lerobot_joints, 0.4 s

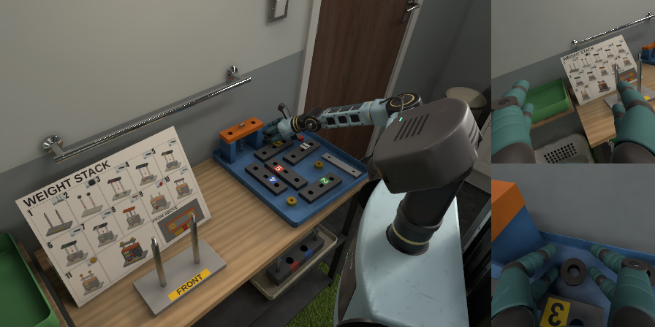R joints 68 101 -98 88 -86 8 -88, 469 -651 36, 77 -21 -60, -26 -97 0, 42, tips 19 -29 131, 19 29 131, -19 29 131, -19 -29 131. L joints 4 20 45 129 -89 83 -142, 443 321 277, 77 -63 -7, -62 -72 -32, 112, tips 19 66 131, 19 -66 131, -19 -66 131, -19 66 131. Torso joints 541. Base. Camera 190 451 871, 24 -71 -66, -94 -34 3
{"right_j1.pos": 68.0, "right_j2.pos": 100.9, "right_j3.pos": -97.7, "right_j4.pos": 88.0, "right_j5.pos": -86.1, "right_j6.pos": 7.6, "right_j7.pos": -88.2, "right_grip.pos": 37, "right_thumb_x.pos": 18.6, "right_thumb_y.pos": -28.6, "right_thumb_z.pos": 131.3, "right_index_x.pos": 18.6, "right_index_y.pos": 29.2, "right_index_z.pos": 131.2, "right_middle_x.pos": -18.6, "right_middle_y.pos": 29.2, "right_middle_z.pos": 131.2, "right_ring_x.pos": -18.6, "right_ring_y.pos": -29.2, "right_ring_z.pos": 131.2, "left_j1.pos": 4.4, "left_j2.pos": 19.8, "left_j3.pos": 45.1, "left_j4.pos": 128.8, "left_j5.pos": -89.1, "left_j6.pos": 82.8, "left_j7.pos": -142.0, "left_grip.pos": 100, "left_thumb_x.pos": 18.5, "left_thumb_y.pos": 66.1, "left_thumb_z.pos": 131.0, "left_index_x.pos": 18.6, "left_index_y.pos": -66.1, "left_index_z.pos": 131.0, "left_middle_x.pos": -18.6, "left_middle_y.pos": -66.1, "left_middle_z.pos": 131.0, "left_ring_x.pos": -18.6, "left_ring_y.pos": 66.2, "left_ring_z.pos": 131.0, "t1.pos": 540.6, "forward.pos": 0.0, "left.pos": 0.0, "turn_left.pos": 0.0}

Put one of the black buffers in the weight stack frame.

{"right_j1.pos": 68.0, "right_j2.pos": 100.9, "right_j3.pos": -97.7, "right_j4.pos": 88.0, "right_j5.pos": -86.1, "right_j6.pos": 7.6, "right_j7.pos": -88.2, "right_grip.pos": 22, "right_thumb_x.pos": 18.6, "right_thumb_y.pos": -19.1, "right_thumb_z.pos": 129.3, "right_index_x.pos": 18.6, "right_index_y.pos": 16.9, "right_index_z.pos": 128.7, "right_middle_x.pos": -18.6, "right_middle_y.pos": 17.0, "right_middle_z.pos": 128.7, "right_ring_x.pos": -18.6, "right_ring_y.pos": -17.0, "right_ring_z.pos": 128.7, "left_j1.pos": 4.4, "left_j2.pos": 19.8, "left_j3.pos": 45.1, "left_j4.pos": 128.8, "left_j5.pos": -89.1, "left_j6.pos": 82.8, "left_j7.pos": -142.0, "left_grip.pos": 100, "left_thumb_x.pos": 18.5, "left_thumb_y.pos": 66.1, "left_thumb_z.pos": 131.0, "left_index_x.pos": 18.6, "left_index_y.pos": -66.2, "left_index_z.pos": 131.0, "left_middle_x.pos": -18.6, "left_middle_y.pos": -66.2, "left_middle_z.pos": 131.0, "left_ring_x.pos": -18.6, "left_ring_y.pos": 66.2, "left_ring_z.pos": 131.0, "t1.pos": 540.6, "forward.pos": 0.0, "left.pos": 0.2, "turn_left.pos": 0.0}
